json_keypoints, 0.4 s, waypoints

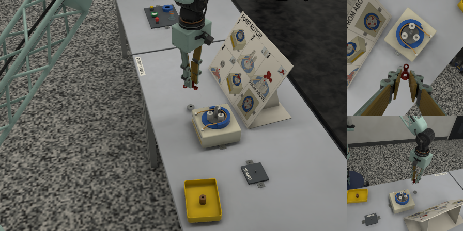R 751 620 180, 0 1 -100, -86 -51 0, 23. Camera 437 -581 1140, 14 72 -68, 97 -22 -3
{"arm": {"points": [751.9, 618.5, 299.9, 769.8, 630.5, 179.9, 733.1, 609.0, 179.8]}}

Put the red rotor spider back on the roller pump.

{"arm": {"points": [803.6, 530.5, 295.8, 812.1, 535.8, 175.8, 794.8, 525.6, 175.8]}}
